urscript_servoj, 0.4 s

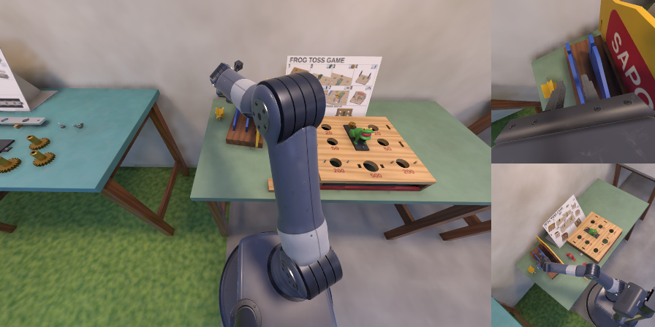R joints -25 39 61 -34 45 52, 699 197 148, 70 -12 -71, -18 -98 -1, 34. Torso joints 304. Base. Head 0 53. Camera 15 154 561, 60 0 -80, 0 -100 0
servoj([-0.4316, 0.6860, 1.0729, -0.5994, 0.7903, 0.9125])
rq_move(177)
set_torso([0.304])
set_base([0.000, 0.000, 0.0000])
set_head([-0.0002, 0.9260])

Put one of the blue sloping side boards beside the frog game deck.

servoj([-0.4277, 0.6901, 1.0784, -0.5944, 0.7749, 0.9097])
